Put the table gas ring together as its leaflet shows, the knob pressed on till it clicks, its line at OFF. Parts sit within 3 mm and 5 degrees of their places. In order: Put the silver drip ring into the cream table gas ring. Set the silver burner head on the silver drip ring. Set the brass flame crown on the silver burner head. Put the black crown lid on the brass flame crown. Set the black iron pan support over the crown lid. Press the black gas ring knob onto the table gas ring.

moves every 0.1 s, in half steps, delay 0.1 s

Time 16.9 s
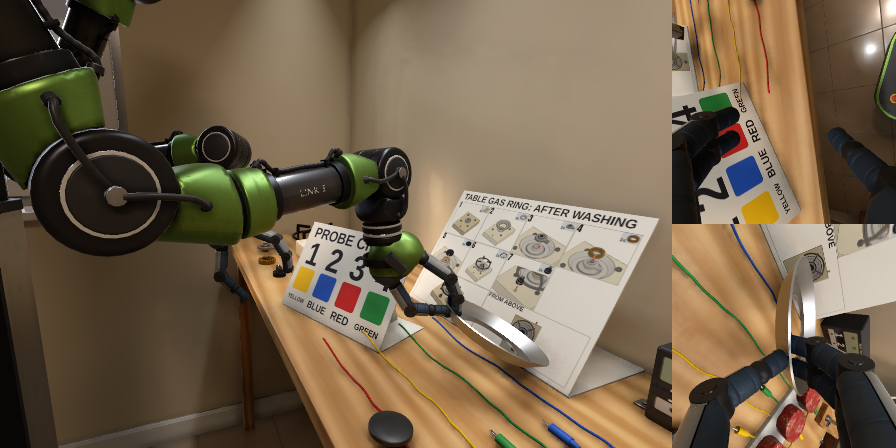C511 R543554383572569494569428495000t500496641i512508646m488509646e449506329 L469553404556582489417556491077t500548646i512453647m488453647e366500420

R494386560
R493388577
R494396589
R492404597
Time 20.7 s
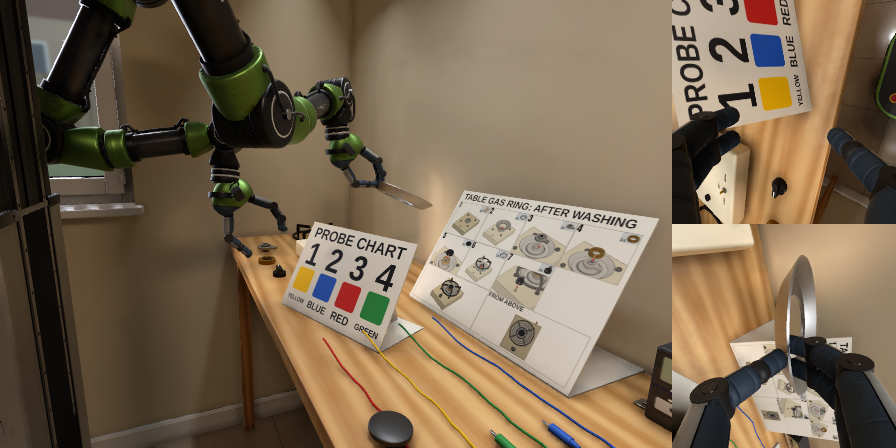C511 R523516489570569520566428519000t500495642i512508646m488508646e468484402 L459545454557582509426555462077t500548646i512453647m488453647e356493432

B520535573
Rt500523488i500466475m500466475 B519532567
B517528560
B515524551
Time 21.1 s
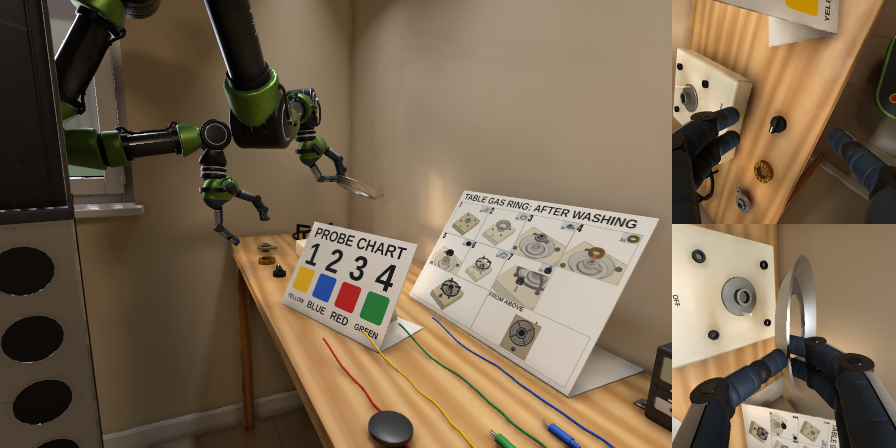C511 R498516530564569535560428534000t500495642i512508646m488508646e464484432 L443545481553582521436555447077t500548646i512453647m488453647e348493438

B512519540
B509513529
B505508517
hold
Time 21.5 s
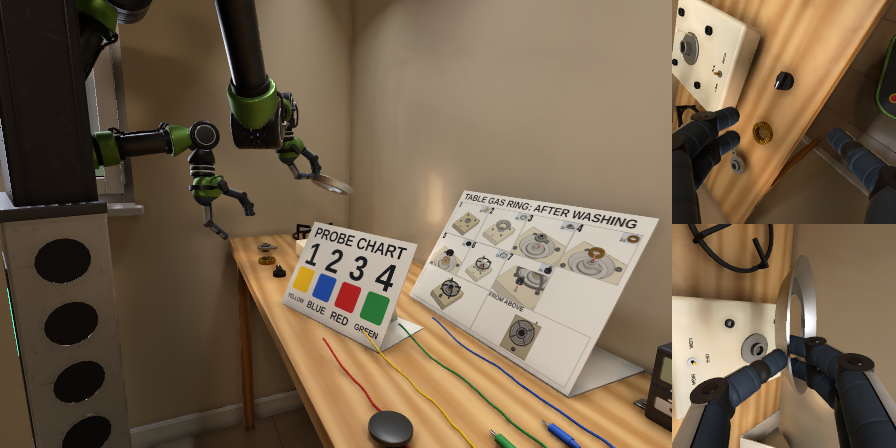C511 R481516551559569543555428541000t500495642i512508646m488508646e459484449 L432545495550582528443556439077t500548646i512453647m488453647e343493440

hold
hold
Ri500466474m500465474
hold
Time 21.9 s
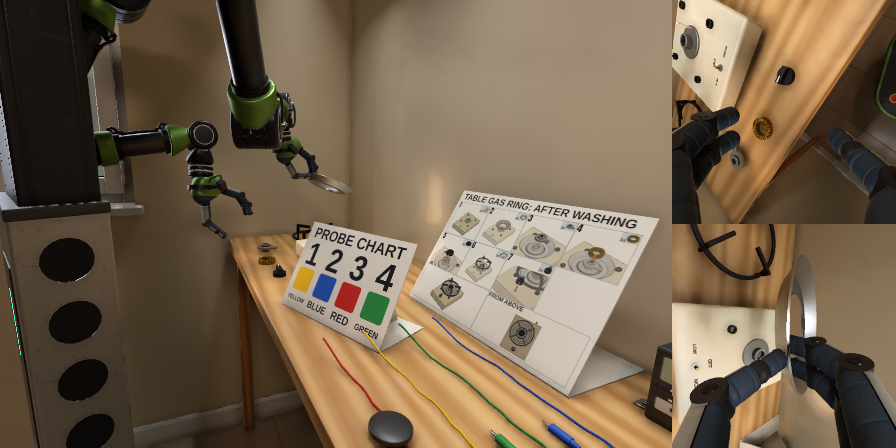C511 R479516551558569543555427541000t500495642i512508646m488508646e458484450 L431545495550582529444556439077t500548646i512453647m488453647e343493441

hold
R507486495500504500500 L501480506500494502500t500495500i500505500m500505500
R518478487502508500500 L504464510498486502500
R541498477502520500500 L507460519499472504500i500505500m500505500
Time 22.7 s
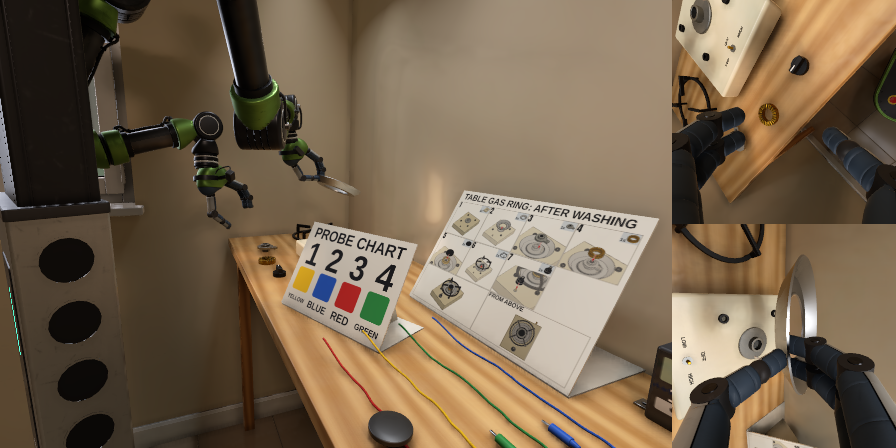C511 R488519548564569535560427534000t500495642i512508646m488508646e461484449 L432540500542583536455553428066t500542646i512459647m488459647e347496443

R573604464502534498500 L504508540494448503500t500502500i500499500m500499500
R560598468502528500500 L504510540492448503500t500503500
R547588474502522500500 L504510540492448503500
R529568481502514500500 L504512540492450501500
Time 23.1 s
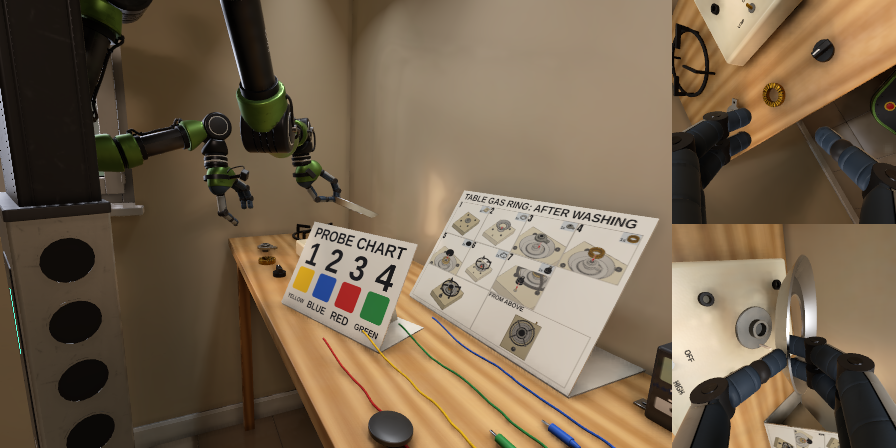C511 R500536543570568523565427522000t500495642i512508646m488508646e465486447 L433541508529585543476550417058t500538645i512463647m488463647e353499446

R516550487500508500500 L507512541490450502500
R507528493 L505514542490450502500
L505512542488450502500
L505512544488450502500
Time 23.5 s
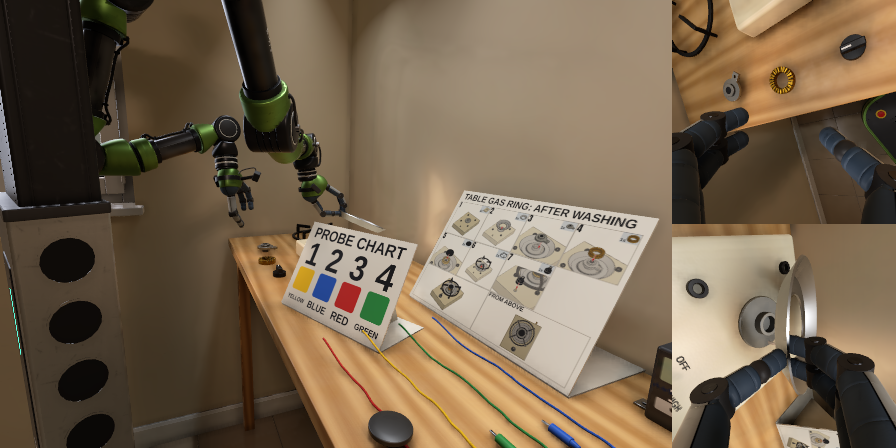C511 R504545540571568518566427517000t500495642i512508646m488508646e466485448 L433543515516588545500545411062t500540645i512461647m488461647e361501449

L507512543488450502500
L507512543488450502500
L507514543486450502500
L505512546486450502500
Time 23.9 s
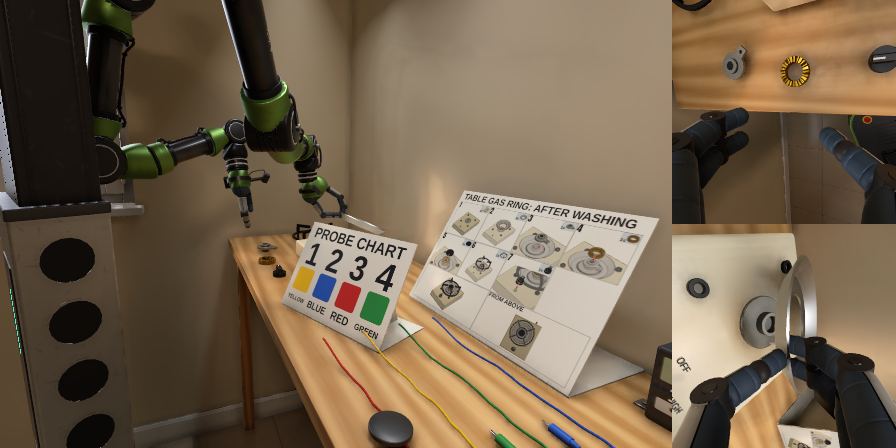C511 R504546540571568518566427517000t500495642i512508646m488508646e466485448 L434545522503591541524539411062t500540645i512461647m488461647e368504454

L505512546488450500500
L505512546488450500500
L505512544489450498500
L505514544489450498500
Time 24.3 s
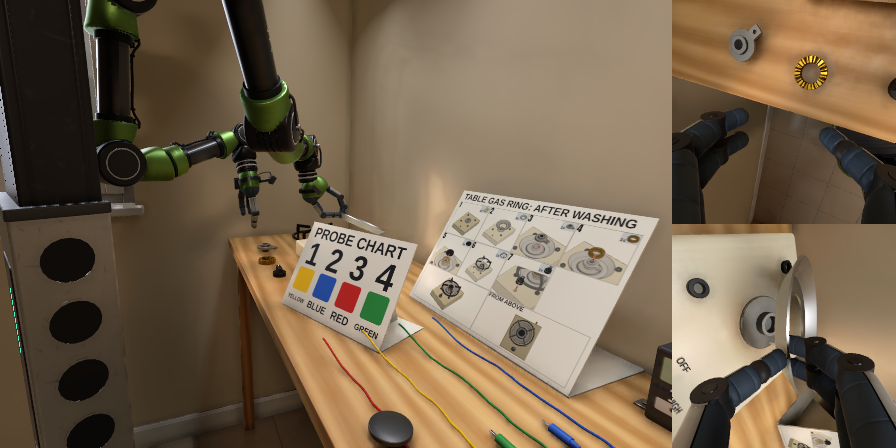C511 R504546540571569518566427517000t500495642i512508646m488508646e466485448 L435548530492594533548533419062t500540645i512461647m488461647e376505460

L505514544489450496500
L505514544491450495500
L503512544491450495500
L503512546493450495500
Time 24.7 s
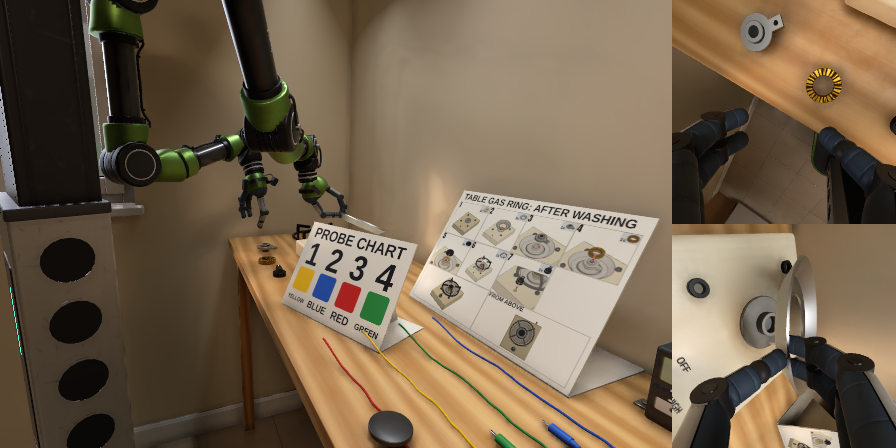C511 R504546540571568518566427517000t500495642i512508646m488508646e466485448 L435550537485596524569527433062t500540645i512461647m488461647e381506466

L503512544493450493500
L503514544495450493500
L505512544494450491500
L505512544494450491500
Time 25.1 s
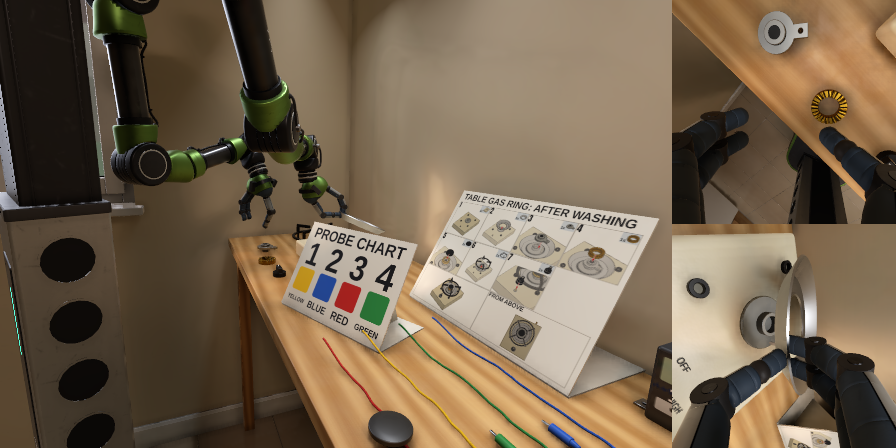C511 R504546541571568518566427517000t500495642i512508646m488508646e466485448 L436553544483597515586522454062t500540645i512461647m488461647e384506471

L503512544494448491500
Rm500465473 L503514544496448490500
L503514544496450490500
L503514544498450490500
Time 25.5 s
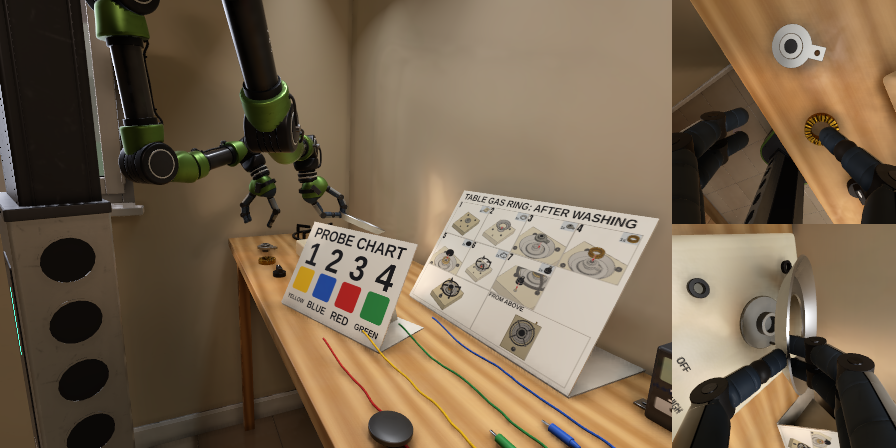C511 R504546540571568518566427517000t500495642i512508646m488508646e466485448 L436555551484599507596517479062t500540645i512461647m488461647e386505476

L503514542498450490500
L503516542498450490500
L503516544500450490500
L503520544500450490500
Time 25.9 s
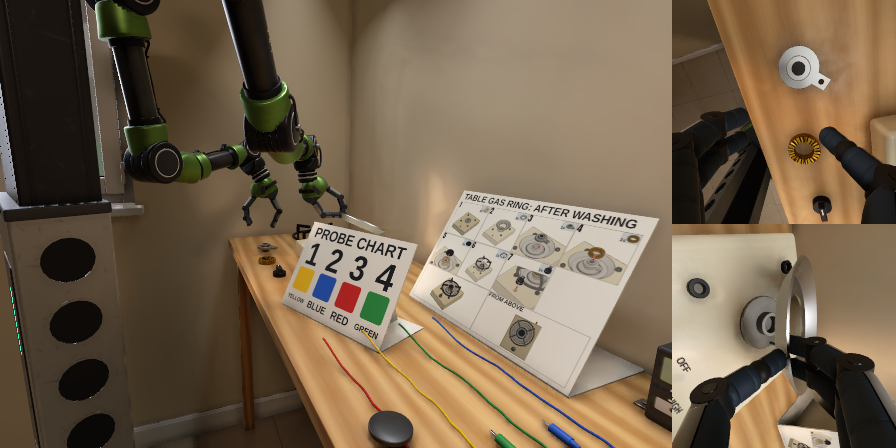C511 R504546541571568518566427517000t500495642i512508646m488508646e466485448 L437558559488599501599511506062t500540645i512461647m488461647e388505479

L503524542500450490500
L502532540502450489500
L502540536503454491500
L500548528503466493500
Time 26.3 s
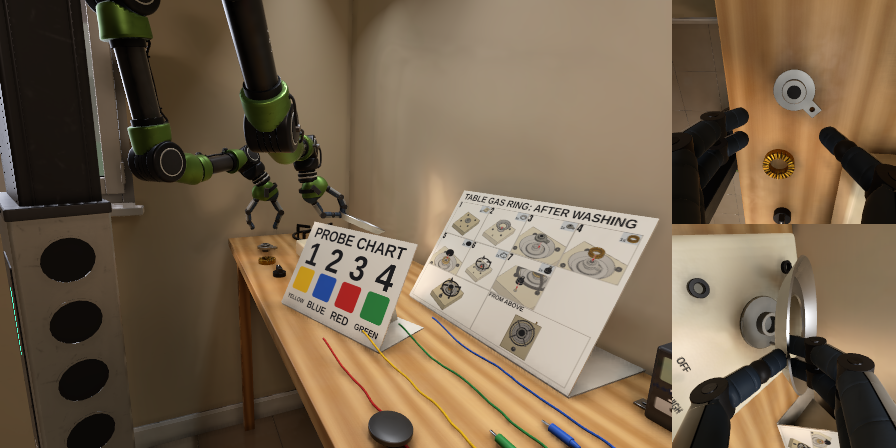C511 R504546541571568518566427517000t500495642i512508646m488508646e466485448 L438562566494600498594506533062t500540645i512461647m488461647e389505482

L501548518501478496500
L501536508502488498500
hold
L500506498
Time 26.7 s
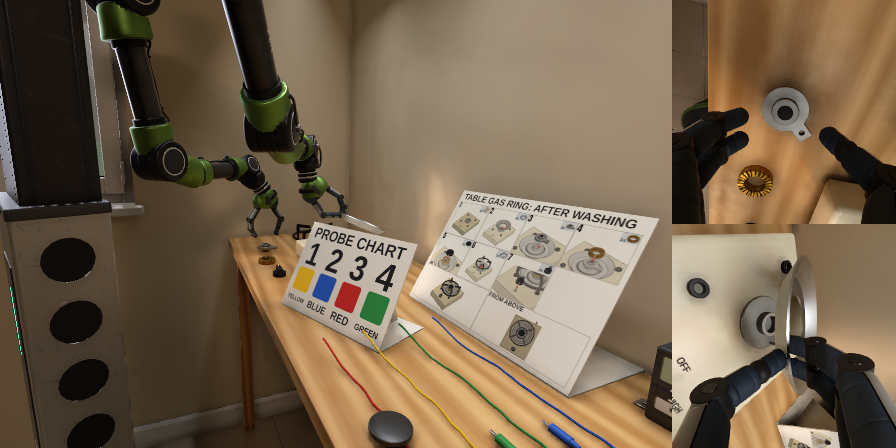C511 R504546541571568518566427517000t500495642i512508646m488508646e466485448 L438569570497600498588503548062t500540645i512461647m488461647e389504484

R499498496
hold
hold
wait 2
R500514498
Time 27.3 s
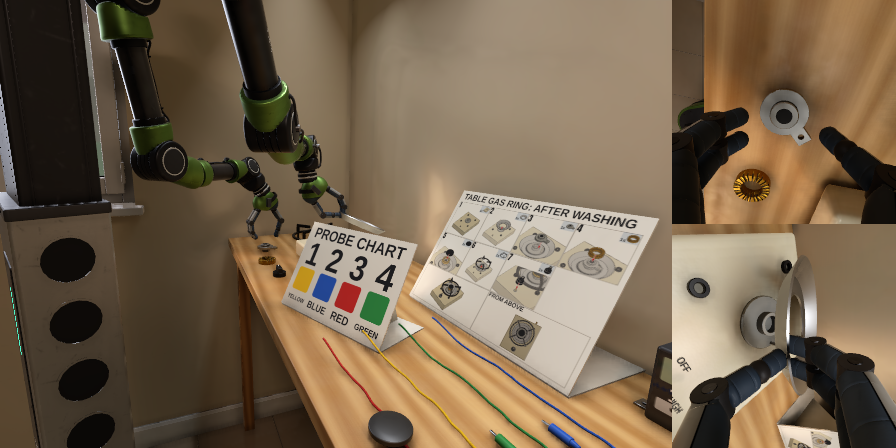C511 R504546540571568518566427517000t500495642i512508646m488508646e466485448 L438570570497600499587503548062t500540645i512461647m488461647e389504483

R500530498
R497546496500500502500
R493552497499500506500
R489554496496500515500
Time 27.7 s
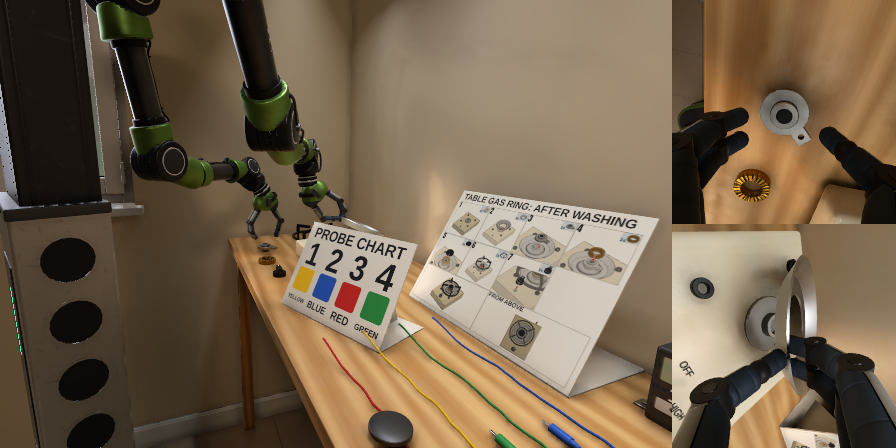C511 R504550541571569518566427517000t500495642i512508646m488508646e466485448 L438570570497600499587503548062t500540645i512461647m488461647e389504483

R485552492494500525500
R485554492493500532500
R487552492491500536500
R491548493493500532500t500525486i500466474
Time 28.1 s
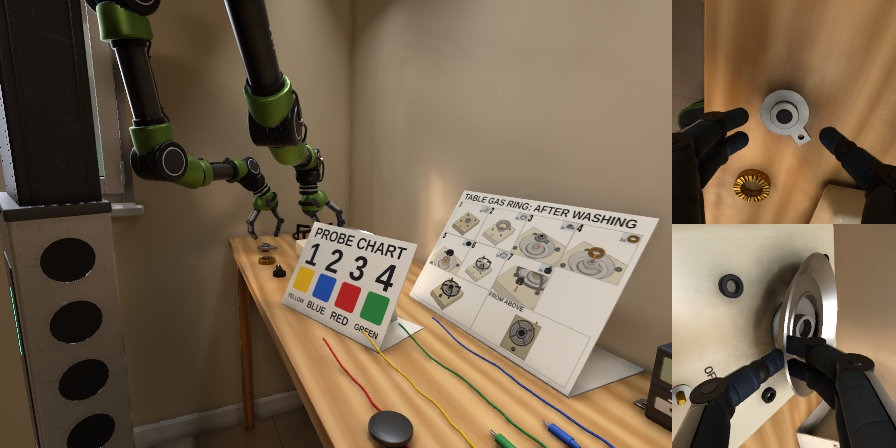C511 R501559540563576516574435519000t500494643i512507645m488507646e468482452 L438570570497600499587503548062t500540645i512461647m488461647e389504483

R493536495494500527500
R497522494t500527484m500467475
R497510494
R497504494499500504500t500530482i500469476m500470477
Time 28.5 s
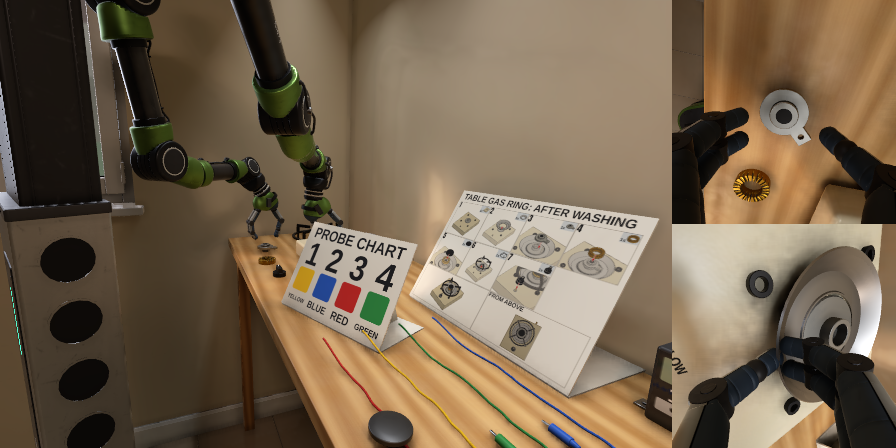C511 R500566540551585513583448521000t500490645i512505644m488505644e472475458 L438570570497600499587503548062t500540645i512461647m488461647e389504483

hold
hold
hold
R501498494500500502500
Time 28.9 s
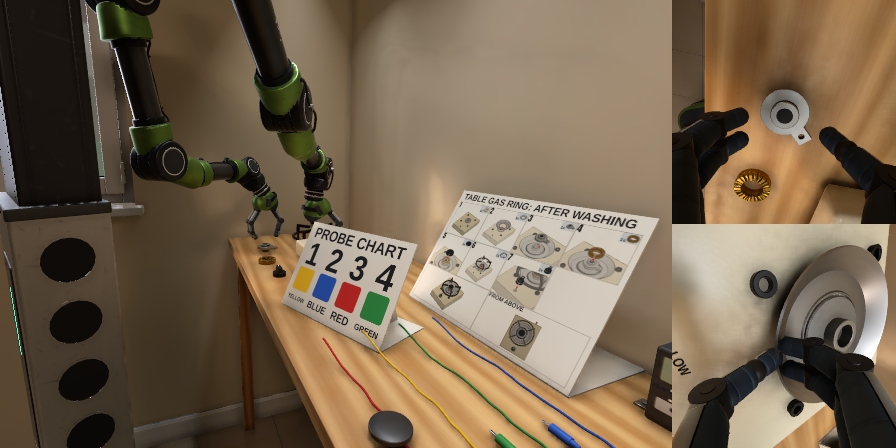C511 R500567540550586512583449521000t500490645i512505644m488505643e472474459 L438570570497600499587503548062t500540645i512461647m488461647e389504483

hold
hold
hold
Rt500531482i500469478m500470479
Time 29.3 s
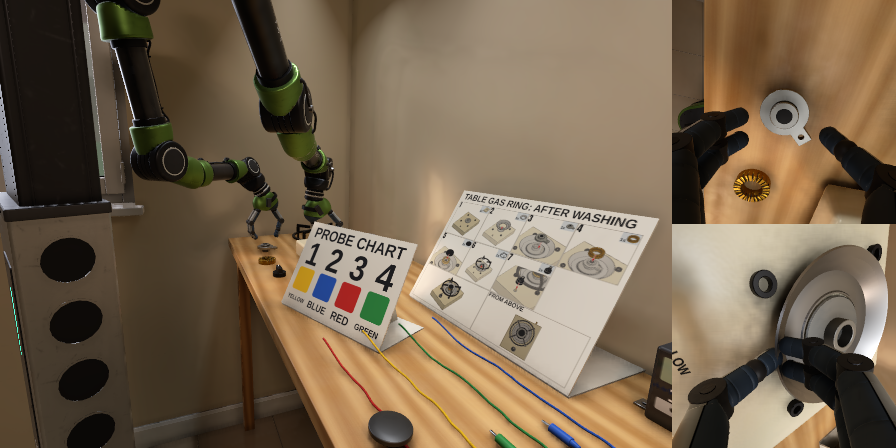C511 R500567540549586512583449521000t500490645i512505644m488505643e472475458 L438570570497600499587503548062t500540645i512461647m488461647e389504483

R499498496t500524487i500476484m500477485 L500502498
Rt500509497i500491496m500491496 L498520500
Rt500499500i500501500m500501500 L498540502
R499496496t500498500i500502500m500502500 L498552502
R497494496t500496500i500503500m500503500 L498552502t500496500i500504500m500504500
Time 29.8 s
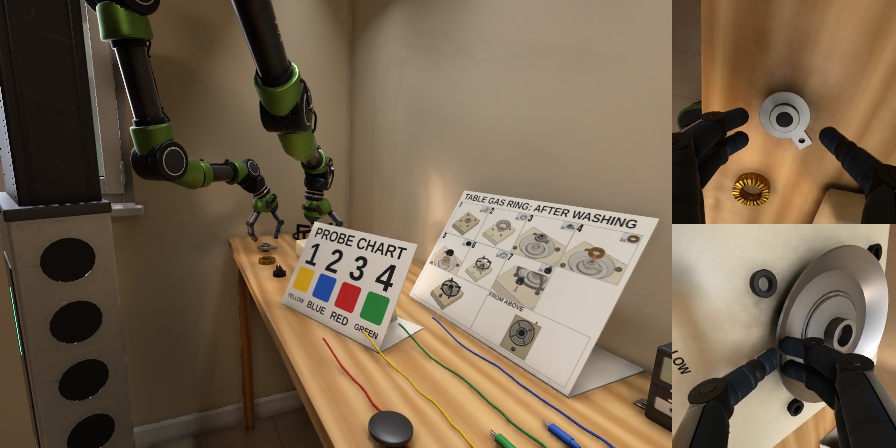C511 R500567540549586512583449521000t500489645i512506644m488506644e473474459 L438573570497600499587503548062t500540645i512461647m488461647e389504484

R497492494t500495500i500503500m500503500 L498538500t500495500i500505500m500505500
R497490494i500503500 L500522498t500495500i500505500m500505500
Rt500496500i500502500m500501500 L499508496t500495500i500505500m500505500
Ri500502500m500502500 L499502496502500498500t500495500i500505500m500505500
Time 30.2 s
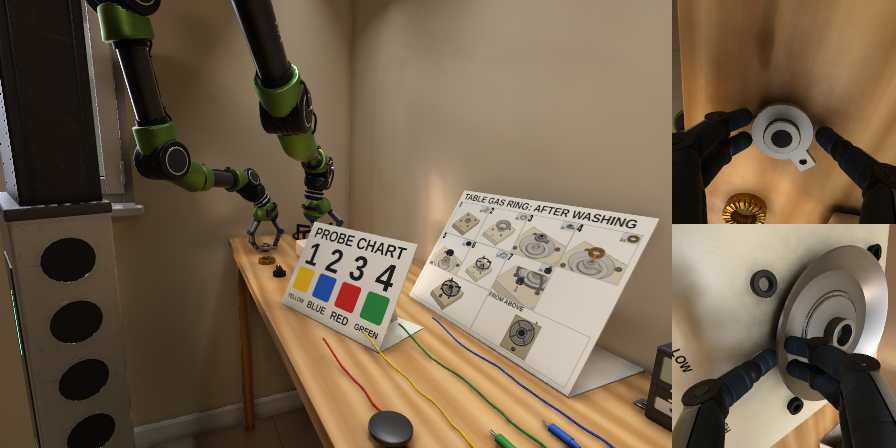C511 R500566540549586512584450522007t500485645i512509644m488509644e472475458 L438580571497600498587503548054t500536645i512465647m488465647e390504486

Ri500504501m500504501 Lt500500501i500505500m500501500
Ri500504502m500505502 Lt500499500i500501500
Ri500504502 L499498496500500500500t500494499i500503499m500504499
Ri500503501m500503501 Lt500488497i500507498m500508498
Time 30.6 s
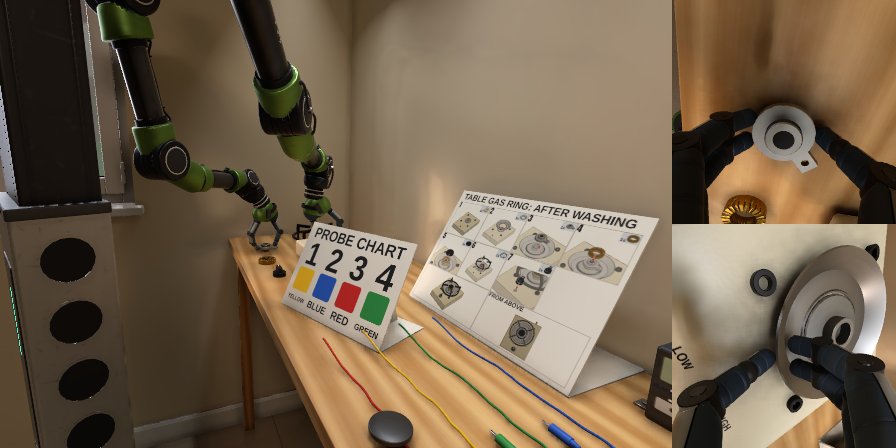C511 R499566539549586512584450521013t500483645i512513645m488513645e472476457 L438580571498600499587502548051t500536646i512468647m488466647e390504485

Lt500485497i500510498m500511498
hold
Li500510498m500511498
Lt500487497
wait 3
R499496494 L502496498
hold
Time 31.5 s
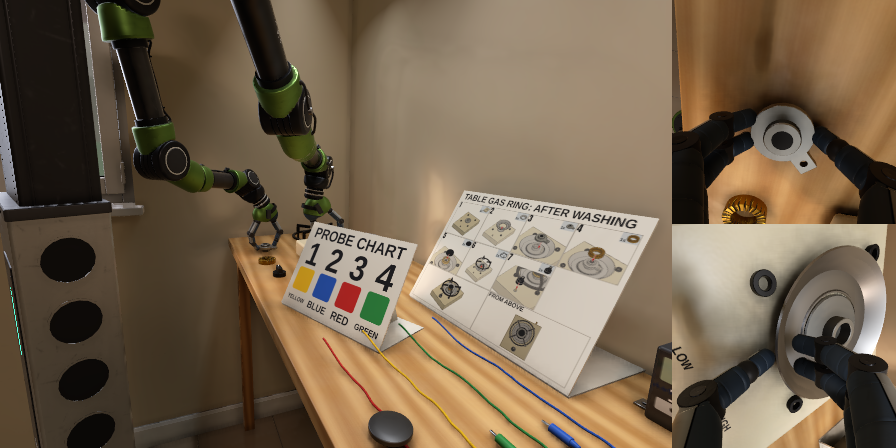C511 R499566540549586512584450521015t500483645i512516646m488515646e472476457 L438580571498600499587502548048t500533645i512468646m488467646e390504485

hold
hold
hold
R495472495 L500472498
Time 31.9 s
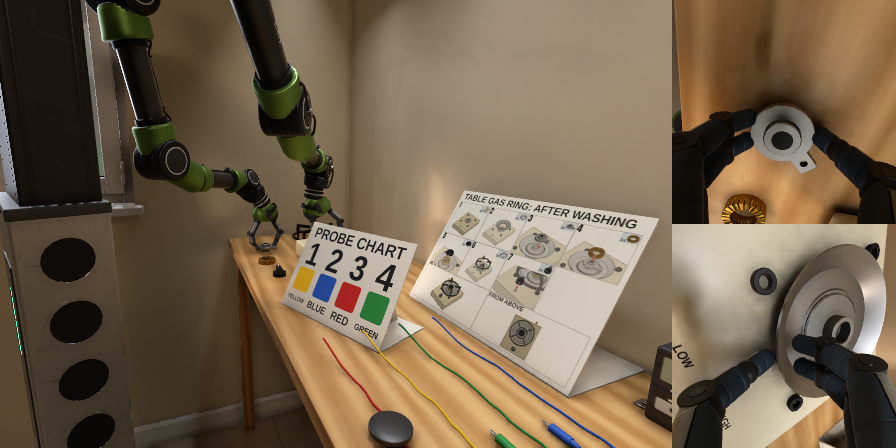C511 R499566539549586512584450522015t500483645i512516646m488515646e472477457 L438580571498600499587502548048t500533645i512468646m488467646e390504485

R490444489t500495500i500505500m500505500 L504444497
R489420469502500502500t500487500i500514500m500514500 L515416492500504500500
R489408443503498504500t500479500i500521500m500521500 L528400485500508500500
R490408409505496505500t500480500i500520500m500521500 L553400479500516500500
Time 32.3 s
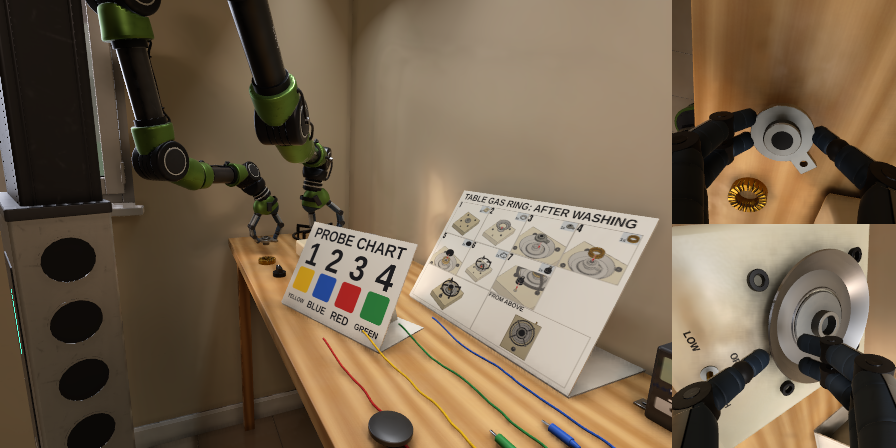C511 R498557538548587513584450521031t500475645i512523646m488523646e471481452 L439572571498600499588502548048t500533645i512468646m488467646e389504484

R490414376507496505500i500514500m500514500 L580408471500524500500
R489424352509496505500 L607428463500530500500
R486432338513498504500 L625450458500536500500
R486436334519498503500 L635468454500538500500
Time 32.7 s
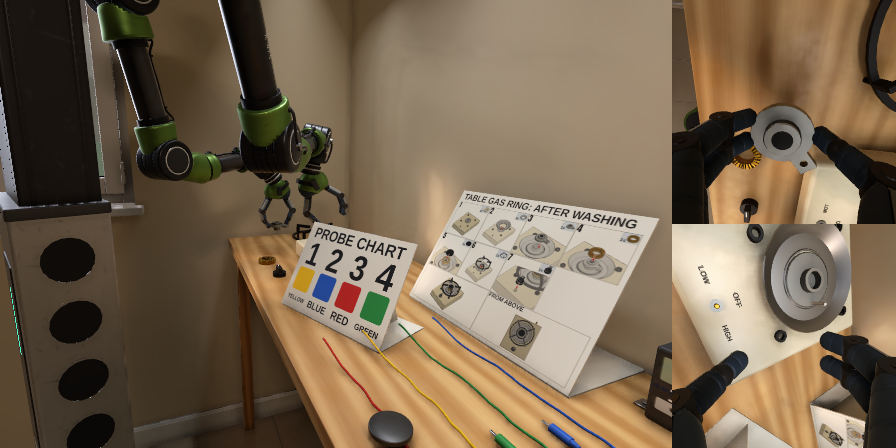C511 R496544520545587518585452521064t500459645i512540646m488540646e469495432 L452559566498600499593502536048t500533645i512468646m488467646e392504485

R486438332522500499500 L638478454500540500500
R486436332524500496500 L638484452500540500500
R488434332523500490500 L638486452500540500500
R500434336520496485500 L638486452500540498500
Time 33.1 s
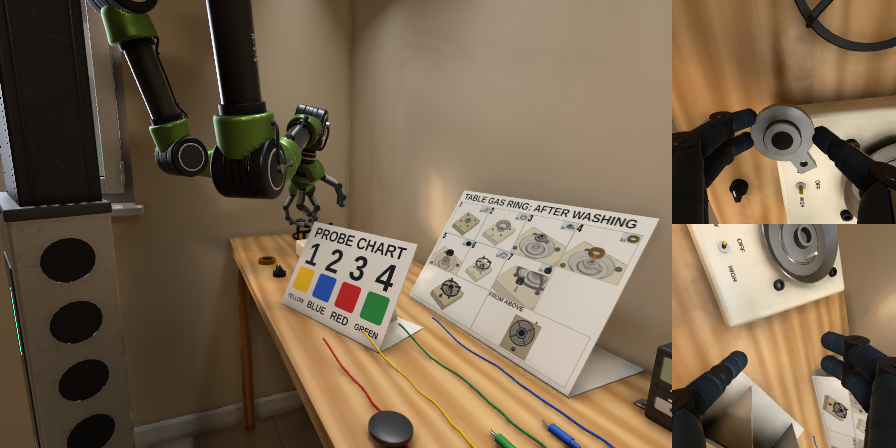C511 R494534494545585529585449516065t500459645i512540646m488540646e464505405 L473555560497600500599503515048t500533645i512468646m488467646e400501490

R517434339515490477500 L638486452500540498500
R547442351507478468500 L640486451500540498500
R580454364500466460500 L640488451500540498500
R609468382491454457500 L635494454500538498500
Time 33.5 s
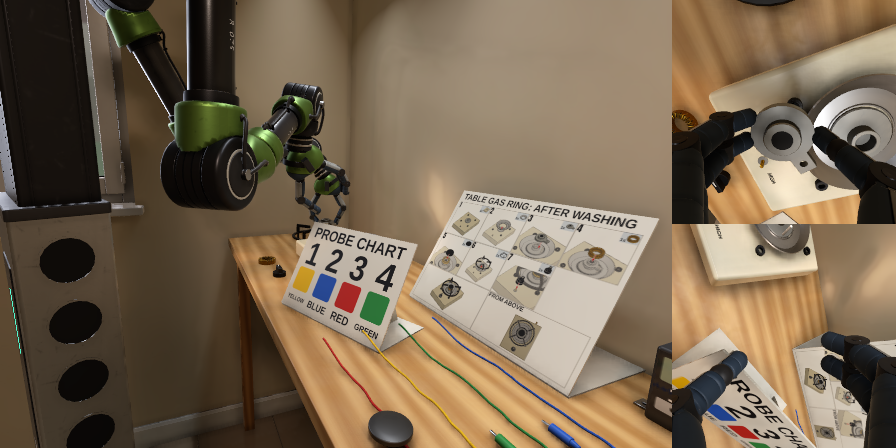C511 R498524470552576539577438517065t500459645i512540646m488540646e456505379 L496554552497600501600503493048t500533645i512468646m488467646e413497496

R629482395485444458500 L627504458500536500500
R631492392478436463500 L602516466500530500500
R623500381473432470500 L569526477500520500500
R602508364470432476500 L536524486
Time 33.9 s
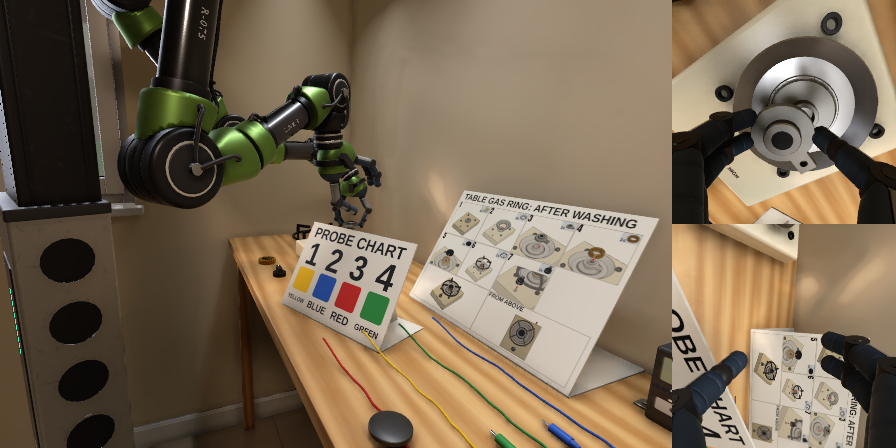C511 R518521453554567551553426542065t500459645i512540646m488540646e446503371 L515555546497600501597504474048t500533645i512468646m488467646e428487501

R579514348469434483500 L515516492500504498500
R551522338468440491500
R530530331467448499500
R510540330467460507500
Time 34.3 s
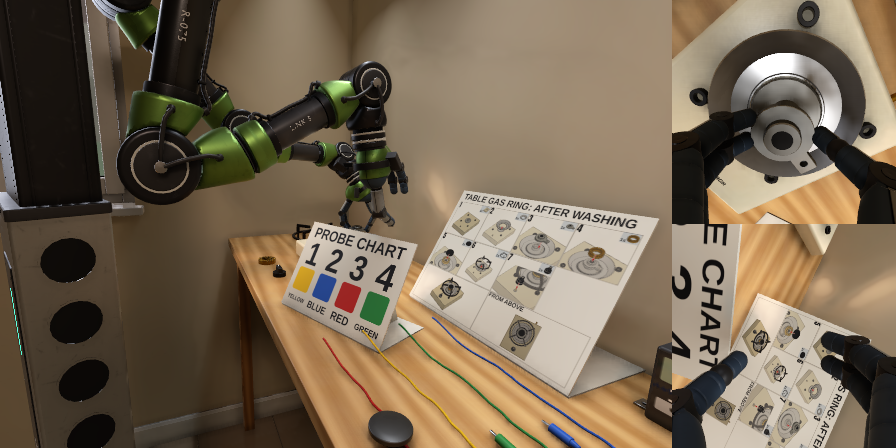C511 R530523430540572557526431568065t500459645i512540646m488540646e438503379 L519558545497600501596503471048t500533645i512468646m488467646e433484502

R496548333468470513500
R482554337467482519500 L498498500
R471560343465492524500
R459564346464504528500
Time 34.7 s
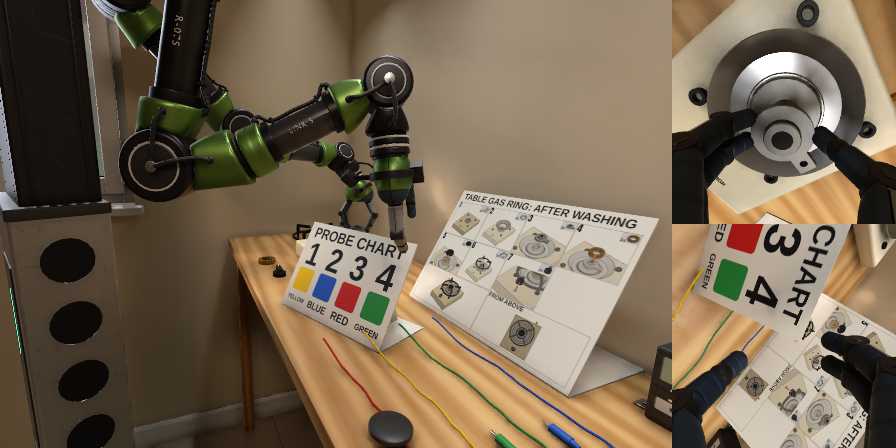C511 R529531404526583550518445582065t500459645i512540646m488540646e436503388 L519558545497600501596503471048t500533645i512468646m488467646e433484502

R452570352462514530500
R449576354461526533500
R449582358459536533500
R460590363458544531500
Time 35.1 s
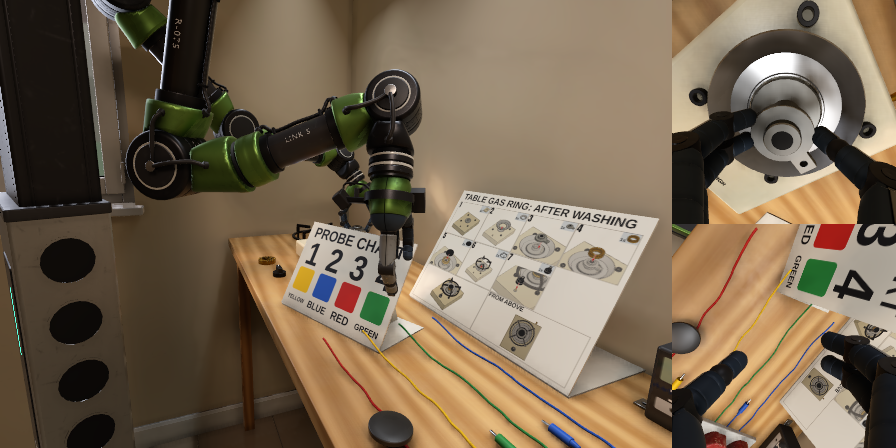C511 R522542381515594531532466588065t500459645i512540646m488540646e437503393 L519558545497600501596503471048t500533645i512468646m488467646e433484502

R475600366460546529500
R491608382465544524500
R503614402472538517500
R505604432481530511500
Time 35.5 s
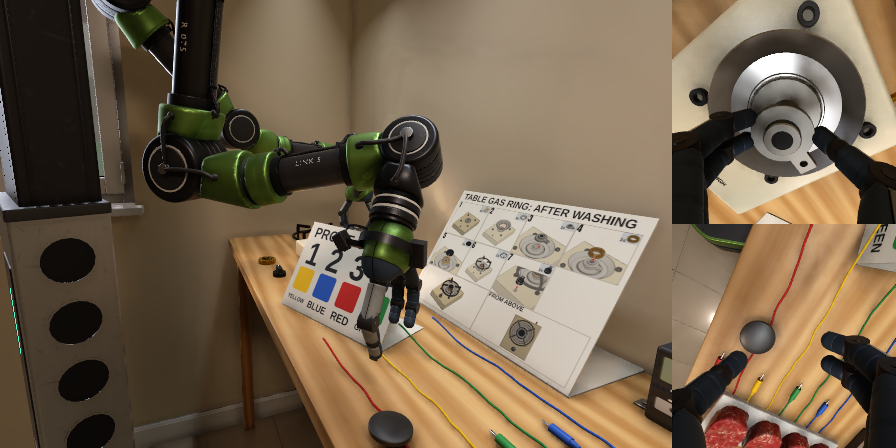C511 R518558360505599510556489582065t500459645i512540646m488540646e442504395 L519558545497600501596503471048t500533645i512468646m488467646e433484502

R502586459489522506500
R499558482492514503500
R497532492
hold
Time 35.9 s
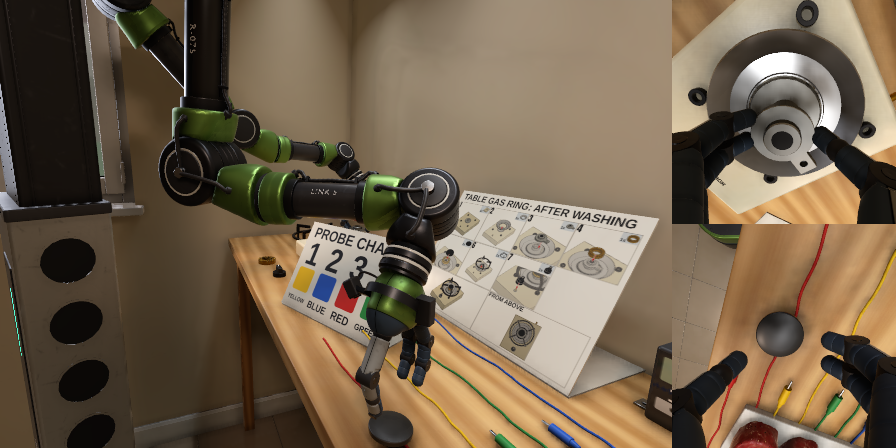C511 R519571353502600503566497575065t500459645i512540646m488540646e448505394 L519558545497600501596503471048t500533645i512468646m488467646e433484502

hold
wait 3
R498500500
R496500503 L496498501
hold
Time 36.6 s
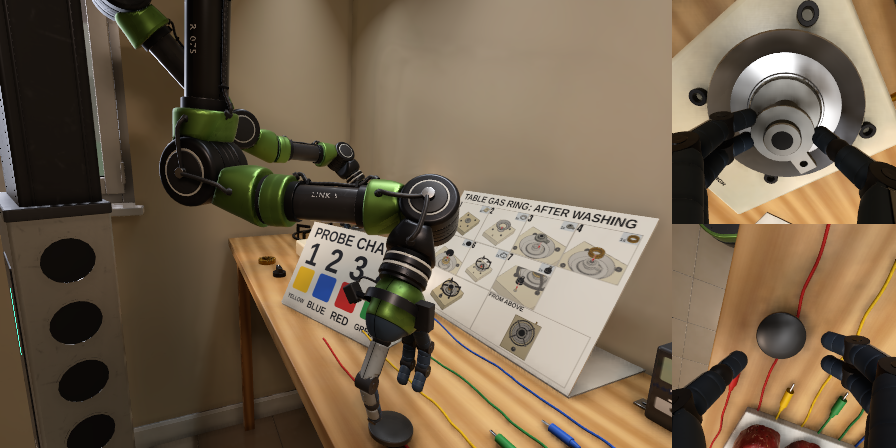C511 R519572353501600502566498575065t500459645i512540646m488540646e449505393 L519558545497600501596503471048t500533645i512468646m488467646e433484502

R496500503
hold
hold
hold
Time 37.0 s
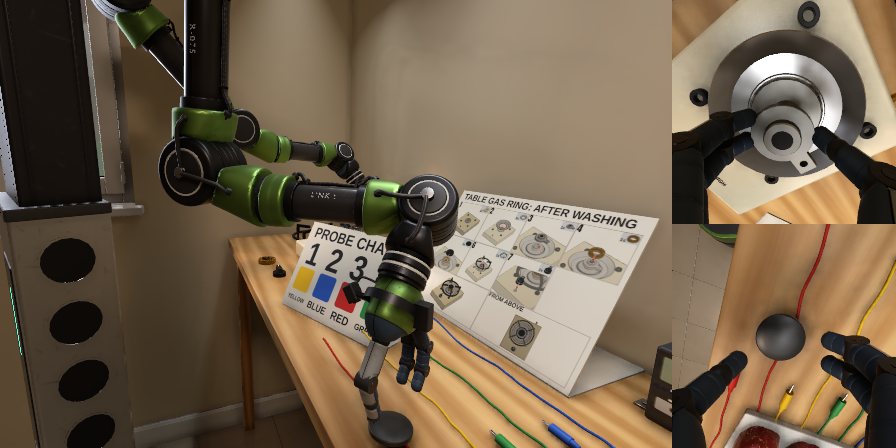C511 R519572354501600502566498575065t500459645i512540646m488540646e448505393 L518558545497600501596503471048t500533645i512468646m488467646e433484502

L498500498
L500504500
L500508500
L500510500
L500510500
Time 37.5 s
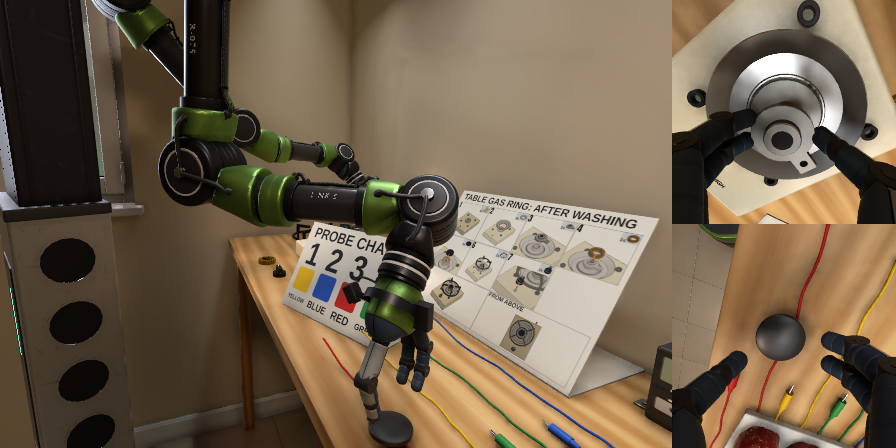C511 R519572354501600502566498575065t500459645i512540646m488540646e448505393 L519559545497600501596503471048t500533645i512468646m488467646e433483502

L498510500
L498510500
L498510500
L498510498
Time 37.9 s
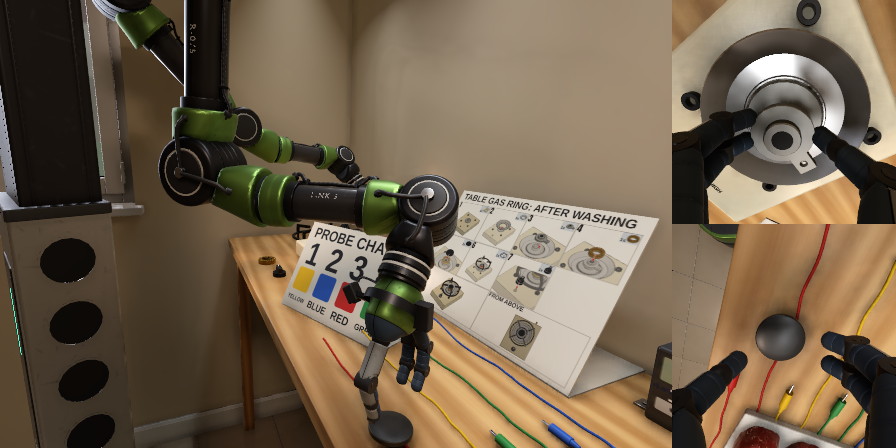C511 R519572354501600502566498575065t500459645i512540646m488540646e448505393 L519561545497600501596503471048t500533645i512468646m488467646e434482503

L498510498
L496512499
L496512499
hold
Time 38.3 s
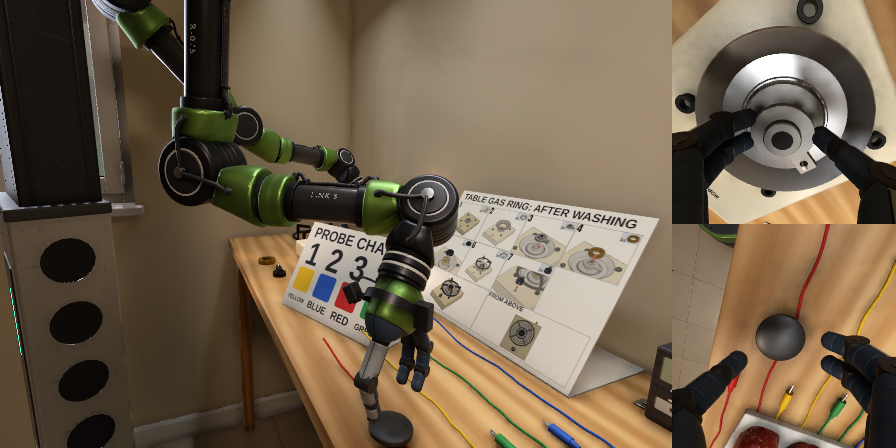C511 R519572354501600502566498575065t500459645i512540646m488540646e448505393 L519563545497600501596503471048t500533645i512468646m488467646e434482503

L498504500
hold
hold
hold
